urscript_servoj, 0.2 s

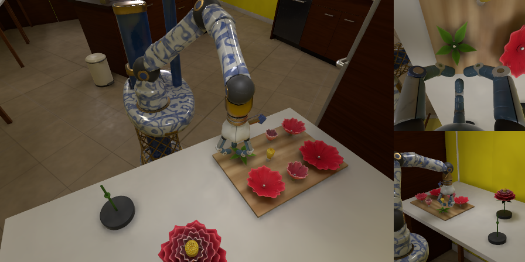R joints -66 47 -65 97 48 69 17, 494 202 73, -3 5 -100, 88 -48 -5, 19, tips 0 -17 132, 15 9 132, -15 9 132. Torso joints 497. Base. Camera 902 -59 619, -69 22 -69, 33 94 -3
servoj([-1.1556, 0.8146, -1.1262, 1.6859, 0.8414, 1.2069, 0.2958])
rq_move(221)
set_thumb([0.000, -0.017, 0.132])
set_index([0.015, 0.009, 0.132])
set_middle([-0.015, 0.009, 0.132])
set_torso([0.497])
set_base([0.000, 0.000, 0.0000])

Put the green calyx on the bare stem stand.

servoj([-1.2360, 0.8592, -1.1754, 1.6740, 0.8641, 1.2254, 0.2866])
